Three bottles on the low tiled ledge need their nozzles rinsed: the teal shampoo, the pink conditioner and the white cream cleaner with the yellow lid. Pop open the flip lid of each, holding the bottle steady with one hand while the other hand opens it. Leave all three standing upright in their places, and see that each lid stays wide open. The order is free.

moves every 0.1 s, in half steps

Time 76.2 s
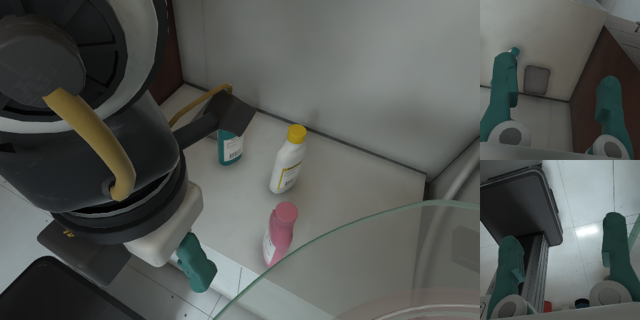C552 R486559269500600500589500453072e438450242 L439548334500600500412500547072e381457297

R497498499 L497498499
R500500507 L501502502500498500500
R501504518502500499500 L506508503499496498500
R507514540506502499500 L519522512498488497500
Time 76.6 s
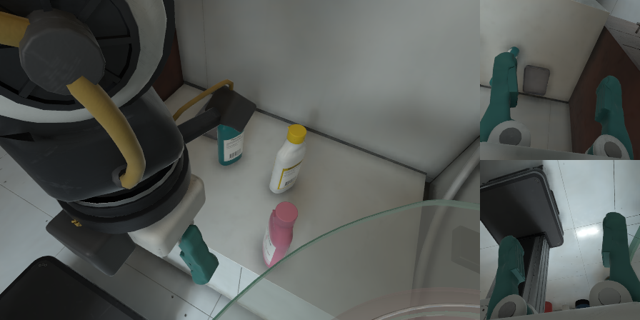C552 R486559272500600501588500453072e439451243 L440549334500600499411501545072e382458298

R509526564512504497500 L532536523495478496500
R512540588517506497500 L545550534493468495500
R510554608522508494500 L553560543491458492500
R506566617524508490500 L554560545490452490500
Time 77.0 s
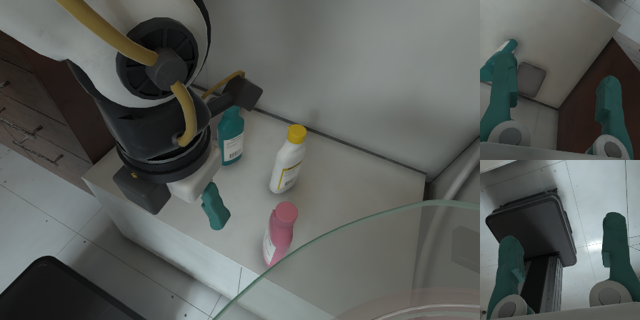C552 R489568290503599511586503450072e452453249 L449560341504600495403506523072e390465305

R499574618527510487500 L550556543487448489486
R495578614528512484500 L544546539487448489500
R492582609529514483500 L537536539485448490500
R488586607530514480500 L532530535485446490500
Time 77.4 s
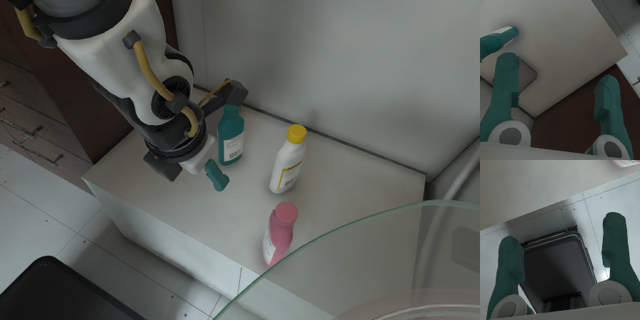C552 R488585312514595528582505444072e463463266 L457569349513598488401511487060e398475313

R489588604531514477500 L526526533483446491500
R488590602531514473500 L524524530483446491500
R488590599531516470500 L522522526483448491500
R489588601532516468500 L521524525483448494500
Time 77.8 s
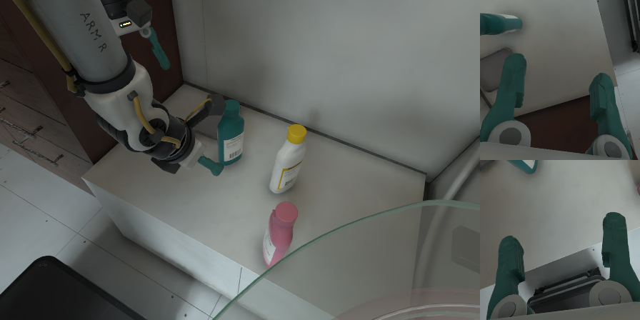C552 R487603332532584543577503436072e462481289 L463574355523596483413512452058e400483318

R492586602534518466500 L523526524481448495500
R496582604534518464500e444640574 L526534524481448495500
R498578608533518462500e444650556 L529542522482448497500
R502566598532516463500 L530544520485454497500
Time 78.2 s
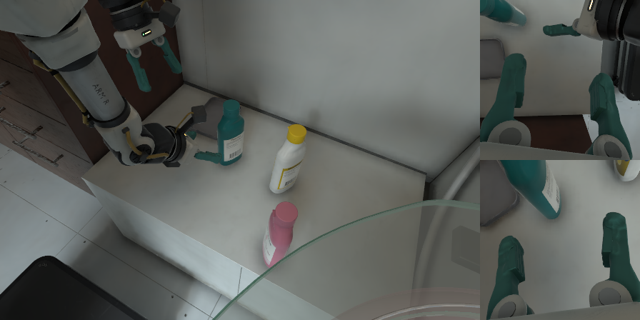C552 R486620353555564554569501428072e452507304 L468581360531593480435505424058e402492322

R503554584528512468500 L530542515485462497500
R502538563522510474500 L524534509489472497500
R502522543515506482500 L515526505495482499500
R501508522508502491500 L508512502497490499500
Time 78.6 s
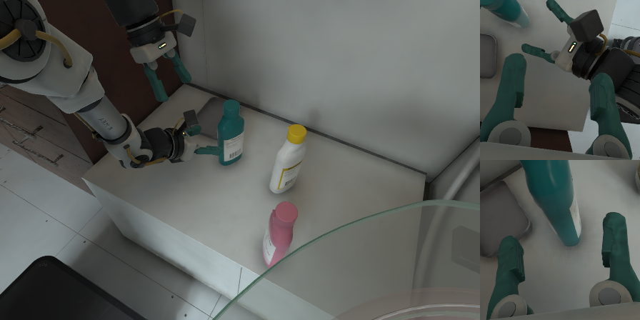C552 R487627365567547557565500424072e445529306 L472588362535591480449500414058e405501325

R501500509504500495500 L503504501
hold
R500498500 L499498498
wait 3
R499496498 L499496498
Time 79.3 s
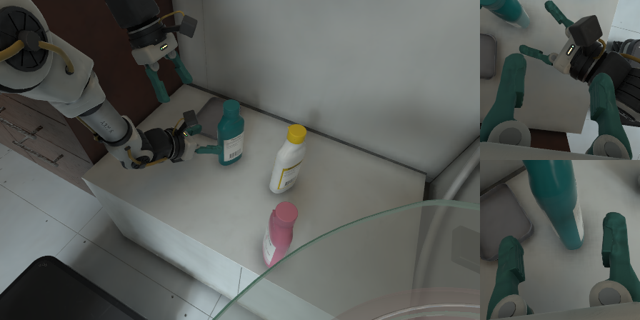C552 R487627366568546558565500424072e445531305 L472588362536591479450500413058e405502325

L498496497
R499496498
hold
hold
R503498501
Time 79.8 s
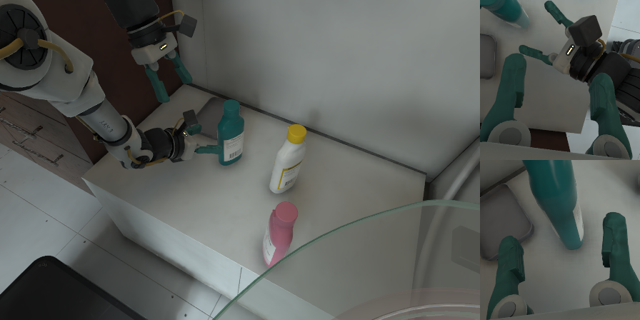C552 R487627366568546558565500424072e445531305 L472588362536591479450500413058e405501325

R511500507
R523506516
R536510526
R542512533
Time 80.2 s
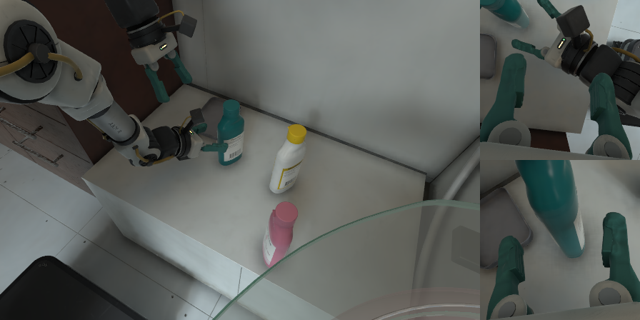C552 R492628369568546557565500424072e447534304 L472588362536591479450500413058e405501325

R543514535
R540514532
R530510524
R519506517
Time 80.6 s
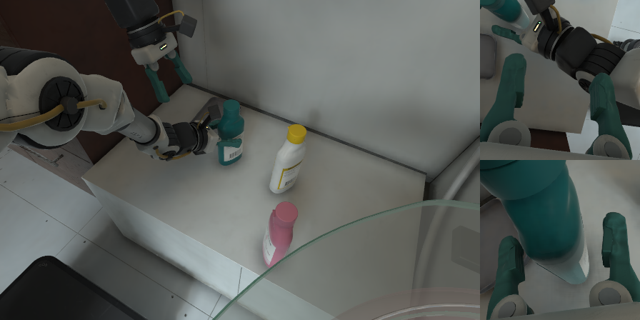C552 R500631375568546557565500424072e450545300 L472588362536591479450500413058e405501325

hold
hold
R499496498
R499496498500500500460
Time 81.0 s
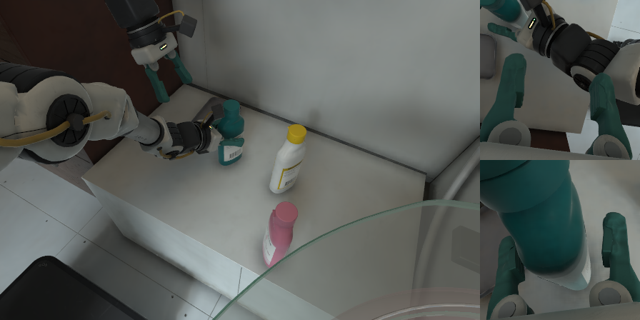C552 R501632376568546558565500424072e451547299 L472588362536591479450500413058e405501325

R499496498500500500460
R499498498500500500460
hold
R499498498500500500460
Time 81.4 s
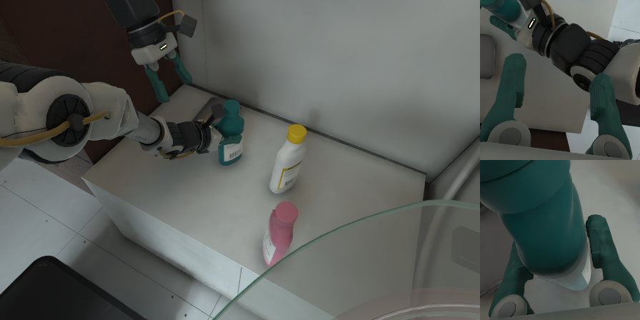C552 R501632376568546557565500424043e451547299 L472588362536591479450500413058e405501325

R499496498500500500490
R499496498501500502490
R499496498503500501490
hold
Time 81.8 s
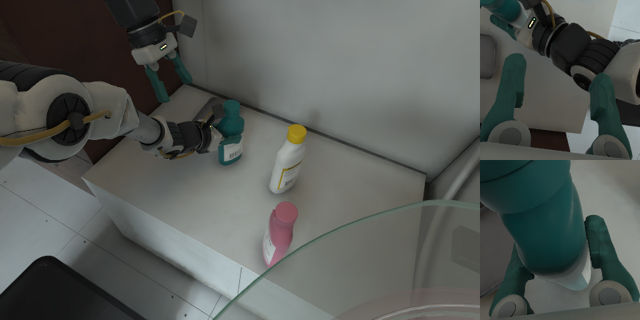C552 R501632376568546558565500424043e451547299 L472588362536591479450500413058e405501325

hold
R499496498500500500500
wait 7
R498490497
R495486496
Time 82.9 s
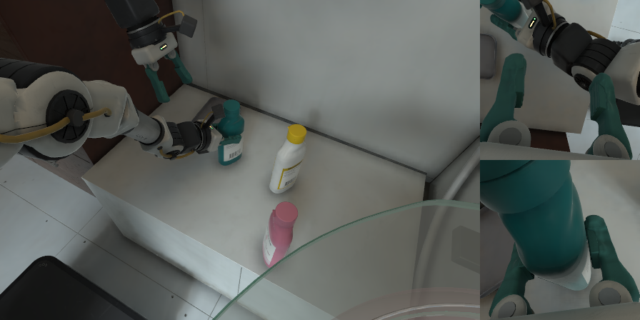C552 R501631376568546558565500424043e451546299 L472588362536591479450500413058e405501325

R487480489500498500500 L499498498
R471476478500494500500
R448474458499488498500 L502502496
R432478442501482497500 L503506494
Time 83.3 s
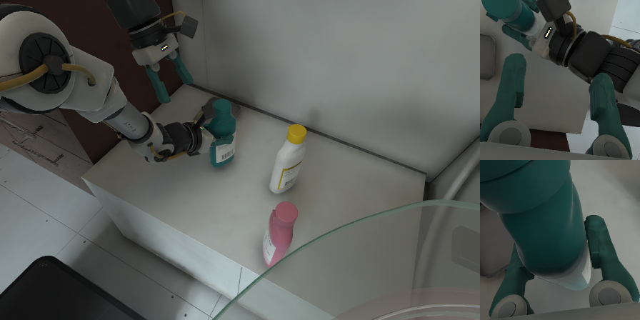C552 R493627371564546561569500428043e449536304 L473589362535591479450500413058e405502325

R432486438502476499500 L505508493
R440494445500474500500 L505508493
R454500457500474500500 L507510492
R468504468500474500500 L507510492500498500500
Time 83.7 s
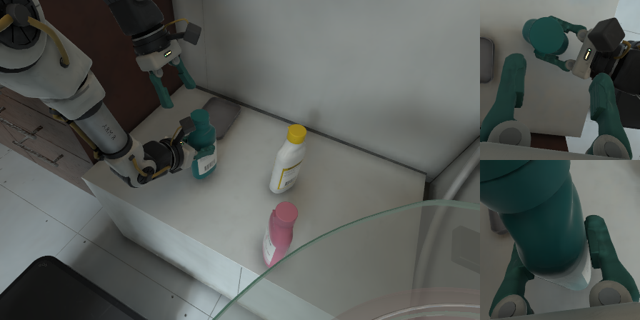C552 R483627361553546572580500441043e445527306 L474591360535591479450500413058e406504324

R477504481502474499500 L506508494
R480502486500476500500 L504506495
R484500493500482500500 L503504494502500499500
R489498497500490500500 L501502495
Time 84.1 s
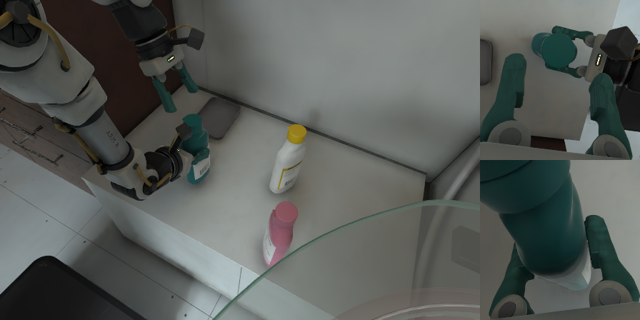C552 R479628358542546578588501453043e445527306 L475593359536591480451500413058e407505324

L501500497
R496496498
hold
R499496498
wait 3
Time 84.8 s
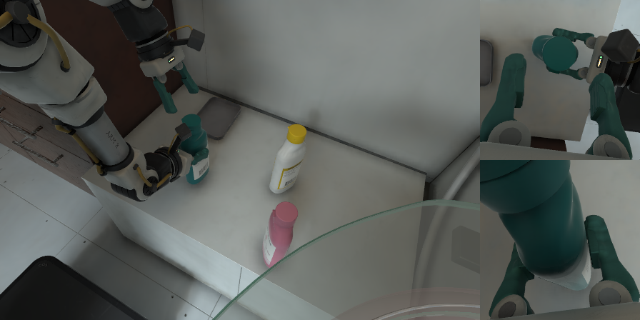C552 R479628358541546579588501453043e445527306 L476593359536591480451500413058e407505324

R500498500
hold
hold
hold
L501510497
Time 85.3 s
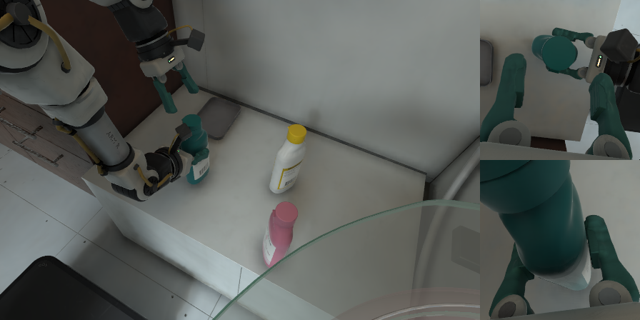C552 R479628358541546579588501453043e445527306 L476593359536591480451500413058e407505324

L503522494
L507534492
L509540492
L509542492
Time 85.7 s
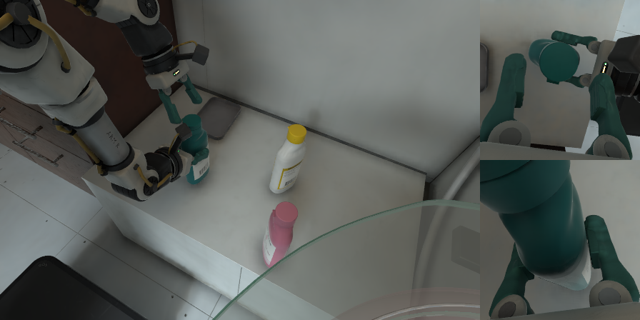C552 R479628358541546579588501453043e445527306 L477600358536591480451500413058e408511324

L508540493
L506530494
L502518496
L501508497
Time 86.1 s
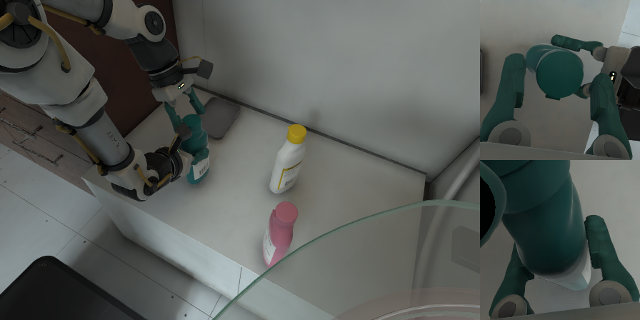C552 R479628358541546579588501453043e445527306 L479606358536591480451500413058e409518324

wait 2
L499496498500500500460
L497496499500500500460
L497496499500500500460
hold
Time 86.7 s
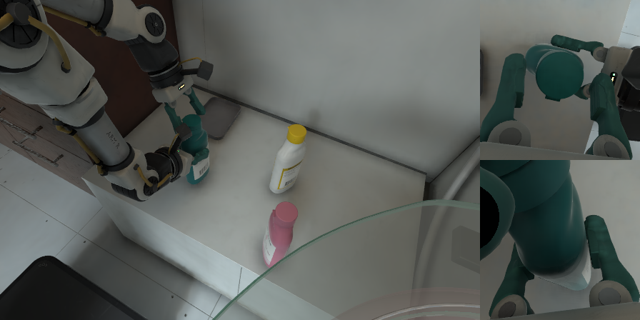C552 R479628358541546579588501453043e445527306 L479606358536591480451500413058e409518324

L499498498
L499498498500500500460
L499498498500500500490
R499496498501498497500 L499494498500500500490
